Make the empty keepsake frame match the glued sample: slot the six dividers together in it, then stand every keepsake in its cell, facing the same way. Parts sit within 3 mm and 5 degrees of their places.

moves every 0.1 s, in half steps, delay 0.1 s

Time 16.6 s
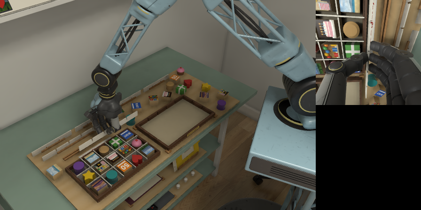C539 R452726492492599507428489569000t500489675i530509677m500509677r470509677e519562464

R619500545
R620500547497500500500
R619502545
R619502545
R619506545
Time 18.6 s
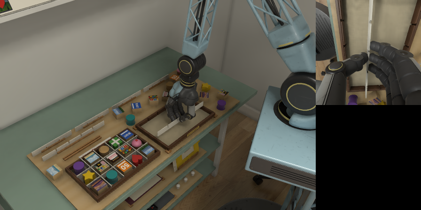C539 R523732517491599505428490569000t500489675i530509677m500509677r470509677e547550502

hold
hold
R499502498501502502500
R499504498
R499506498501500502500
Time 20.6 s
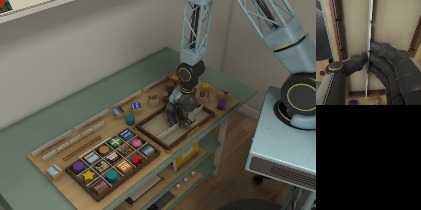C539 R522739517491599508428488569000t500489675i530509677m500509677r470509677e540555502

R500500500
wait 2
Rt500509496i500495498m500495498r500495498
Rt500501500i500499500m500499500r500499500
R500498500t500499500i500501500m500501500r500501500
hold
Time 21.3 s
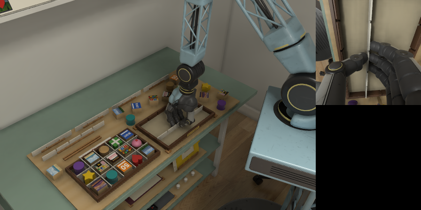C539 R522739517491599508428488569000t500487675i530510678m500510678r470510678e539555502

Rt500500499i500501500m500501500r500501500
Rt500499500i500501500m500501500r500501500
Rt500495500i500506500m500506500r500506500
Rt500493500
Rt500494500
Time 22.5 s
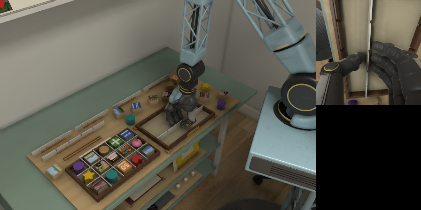C539 R522738517491599508428488569014t500480675i530517678m500517678r470517678e541554501

R422460480
R395470474
R388478472
R385486470
R385490470
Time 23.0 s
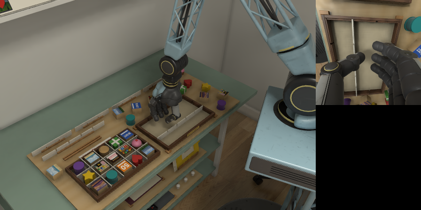C539 R503728512491599508428488569014t500480675i530517678m500517678r470517678e538549486

R385492470500498500500
R386492471
R386496471
R386498471
R385500470
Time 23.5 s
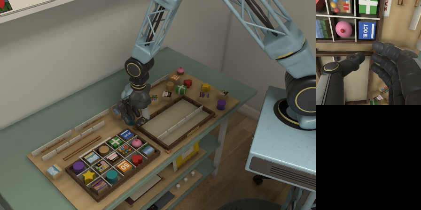C539 R473726504492599508428489568014t500480675i530517678m500517678r470517678e527555473

R385500470
R386502471
R386504471498498501500
R385504470
R386506471
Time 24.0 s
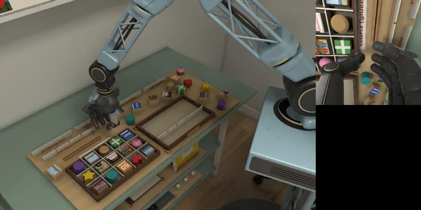C539 R443726496492599507428489568014t500480675i530517678m500517678r470517678e515566464

R389510469
R394512473
R416512479
R441510486
R471506494
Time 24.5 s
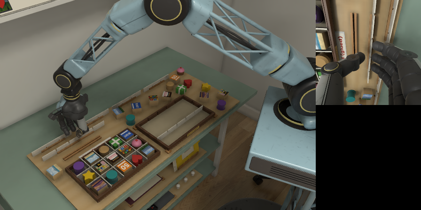C539 R416728489493599507427490568014t500480675i530517678m500517678r470517678e504582459

hold
hold
R501500502500500500500
R500500500
hold
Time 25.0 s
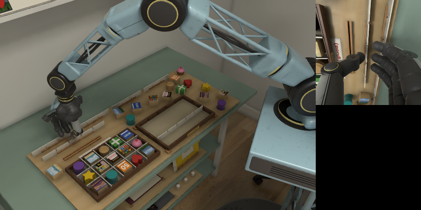C539 R412729488492599507427489568014t500480675i530517678m500517678r470517678e502585459

R503502500
R502514503
R502526503
R502538503500502500500
R502540503
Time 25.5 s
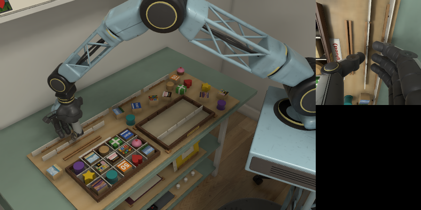C539 R413732489492599507427490568014t500480675i530517678m500517678r470517678e501587459

R501532502
R500522500
hold
R500502500
hold
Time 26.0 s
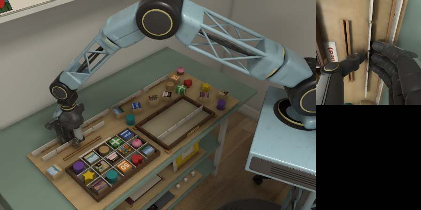C539 R413739489492599507428490568014t500480675i530517678m500517678r470517678e499591460

Rt500503500i500497500m500497500r500497500
Rt500504500i500496500m500496500r500495500
Ri500496500m500496500
Rt500504500i500495500m500495500r500495500
Rt500504500i500495500m500495500r500495500
Rt500504500i500495500m500495500r500495500
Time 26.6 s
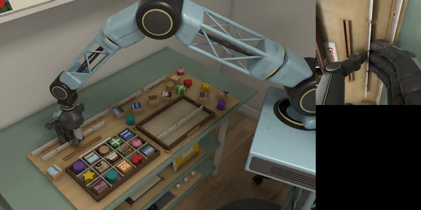C539 R413739489492599507428490568006t500484675i530513678m500513678r470512678e499591460

Rt500504500i500495500m500495500r500496500
Rt500503499i500499499m500499499r500499499
Rt500511494i500495497m500495497r500495497
Rt500519490i500491495m500492495r500491495
Rt500520490i500490496m500490496r500490496
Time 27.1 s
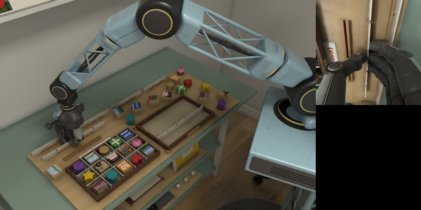C539 R413739489492599507428490568000t500487676i530509678m500509678r470509678e499591460

Ri500490496m500490496r500490496
Rt500518491
hold
hold
R500478500
R507456503
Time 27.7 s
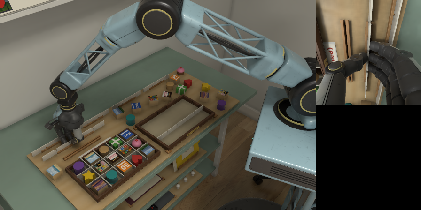C539 R413739489492599507428490568000t500488675i530509677m500509677r470509677e499591460

R538444515
R574454528
R600468539
R612480542
R618490543
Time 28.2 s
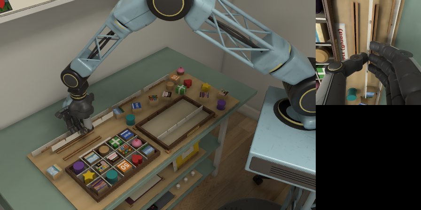C539 R425728494492599507428489568000t500488675i530509677m500509677r470509677e507577462

R619492545
R619494545
R619496545497500500500
R619500545
R618500548
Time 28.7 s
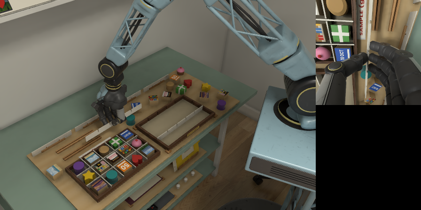C539 R456727505491599507428489568000t500488675i530509677m500509677r470509677e520562472

R617502546
R616502545
R619506545
R616506545500500500500
R615510543
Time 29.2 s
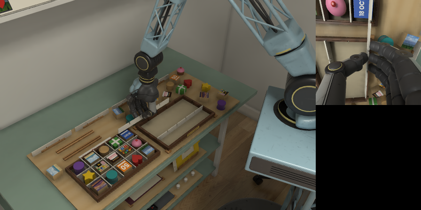C539 R486727517491599506428489568000t500488675i530509677m500509677r470509677e533554487

R608512540497500500500
R587514531
R559512524
R531506512
hold
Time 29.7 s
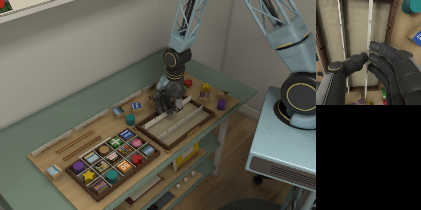C539 R510730526490599505428489568000t500488675i530509677m500509677r470509677e545551502

hold
hold
R498504501
R500506503501502502500
R500508503
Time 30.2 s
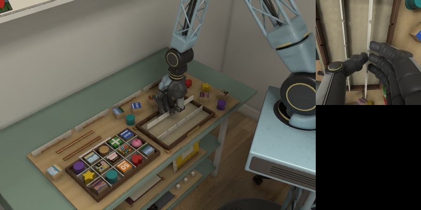C539 R512731527491599505428490568000t500488675i530509677m500509677r470509677e546552503

R500506500501500502500
hold
R500502500
hold
hold
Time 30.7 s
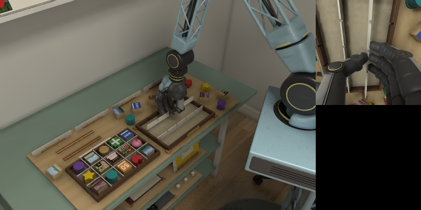C539 R512732527490599506428489569000t500488675i530509677m500509677r470509677e545553504

hold
R499502498
R499506498
R500508500
R501508502
hold
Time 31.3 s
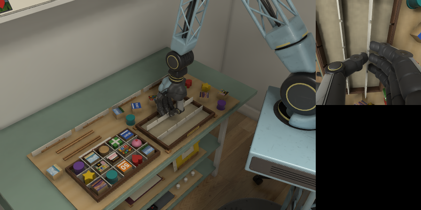C539 R511733527490599506428489569000t500488675i530509677m500509677r470509677e544553505

R503504500
R503504500502500499500
R501506502
R499508498502500499500
R500510500502500499500
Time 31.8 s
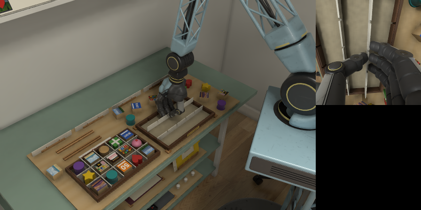C539 R512735527490599507428488569000t500488675i530509677m500509677r470509677e543554505

R500510500
R500510500502500499500
R500510500
R499508498
R499508498
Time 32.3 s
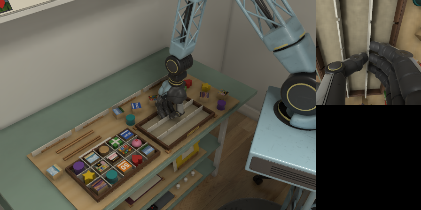C539 R512737527491599508428488568000t500488675i530509677m500509677r470509677e540557504

R500506500
R500504500
hold
hold
Rt500509496i500495498m500495498r500495498
Rt500499500i500499500m500499500r500499500
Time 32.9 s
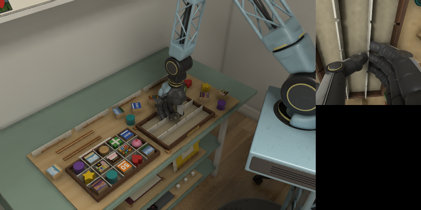C539 R512739527491599508428488568000t500488675i530509677m500509677r470509677e539558505

Ri500501500m500501500r500501500
hold
R500500500t500500499i500501500m500501500r500501500
Rt500499500i500501500m500501500r500501500
Rt500495500i500506500m500506500r500506500
